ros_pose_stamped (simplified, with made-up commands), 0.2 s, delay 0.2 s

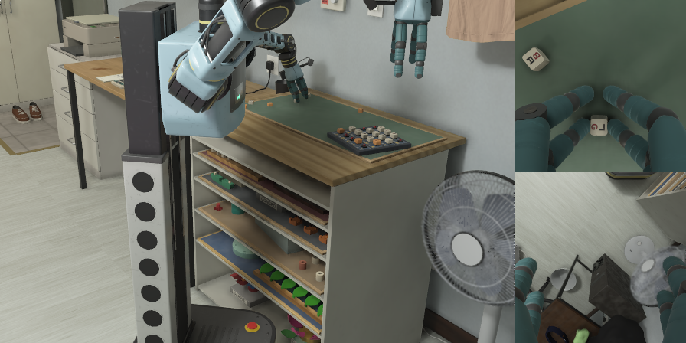R 492 -240 397, 0 0 -100, 0 100 0, 112, tips 19 -66 131, 19 66 131, -19 66 131, -19 -66 131. L 211 810 32, 32 13 -94, 39 -92 0, 8, tips 19 10 132, 19 -14 131, -19 -17 132, -19 15 131. Base. Camera 377 -1387 636, -14 91 -39, 99 15 1
right_pose: {position: {x: 0.4924, y: -0.2401, z: 0.3970}, orientation: {x: 0.000, y: -1.000, z: 0.000, w: 0.001}}
right_gripper: {position: 0.1117}
right_thumb: {thumb_x: 0.0186, thumb_y: -0.0658, thumb_z: 0.1312}
right_index: {index_x: 0.0186, index_y: 0.0657, index_z: 0.1312}
right_middle: {middle_x: -0.0186, middle_y: 0.0657, middle_z: 0.1312}
right_ring: {ring_x: -0.0186, ring_y: -0.0657, ring_z: 0.1312}
left_pose: {position: {x: 0.2111, y: 0.8103, z: 0.0316}, orientation: {x: -0.965, y: -0.194, z: -0.171, w: 0.035}}
left_gripper: {position: 0.0076}
left_thumb: {thumb_x: 0.0186, thumb_y: 0.0102, thumb_z: 0.1315}
left_index: {index_x: 0.0186, index_y: -0.0136, index_z: 0.1312}
left_middle: {middle_x: -0.0186, middle_y: -0.0171, middle_z: 0.1322}
left_ring: {ring_x: -0.0186, ring_y: 0.0146, ring_z: 0.1315}
base: {forward: 0.0000, left: 0.0000, turn_left: 0.000}

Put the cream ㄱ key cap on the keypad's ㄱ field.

right_pose: {position: {x: 0.4929, y: -0.2396, z: 0.3969}, orientation: {x: 0.000, y: -1.000, z: 0.000, w: 0.001}}
left_pose: {position: {x: 0.2159, y: 0.8061, z: 0.0477}, orientation: {x: -0.963, y: -0.205, z: -0.170, w: 0.036}}
left_gripper: {position: 0.0000}
left_thumb: {thumb_x: 0.0186, thumb_y: 0.0047, thumb_z: 0.1315}
left_index: {index_x: 0.0186, index_y: -0.0059, index_z: 0.1312}
left_middle: {middle_x: -0.0186, middle_y: -0.0152, middle_z: 0.1310}
left_ring: {ring_x: -0.0186, ring_y: 0.0148, ring_z: 0.1303}
base: {forward: 0.0000, left: -0.0001, turn_left: 0.000}
